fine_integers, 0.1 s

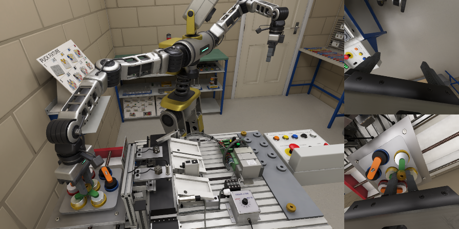R 65 -767 991, 0 0 -100, 37 -93 0, 23. L 397 245 1162, 0 0 -100, 0 100 0, 110. Base. Camera 512 -958 1485, -46 71 -53, 85 52 -4
6501,-76749,99069,30834,5843,-15,2302,39678,24451,116223,-1,31410,3,11000,0,0,0

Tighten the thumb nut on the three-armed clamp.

6594,-76815,99073,31323,-1989,-25,1314,39691,24414,116218,-2,31412,4,11000,-2,1,-1
